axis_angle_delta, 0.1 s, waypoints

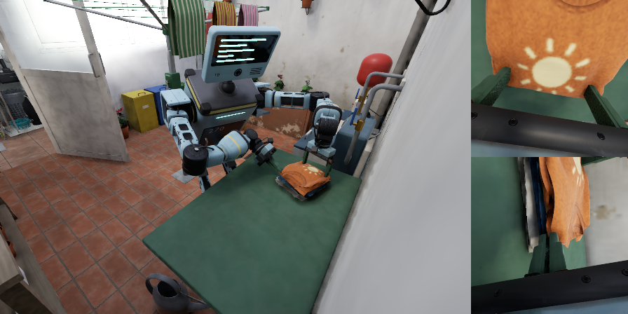R 507 72 832, 81 30 -50, 47 17 87, 3. L 586 220 843, 0 -1 -100, -100 -8 0, 110. Base. Camera 1061 -519 1409, -71 45 -55, 52 85 3

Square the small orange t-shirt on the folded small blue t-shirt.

right position: 0.1 -0.3 0.1; rotation: -0.17 -0.72 0.67 0.8; gripper: 0.4
left position: 0.1 0.1 -0.2; rotation: 0.18 -0.01 -0.98 0.8
base: 0.0 0.0 0.0
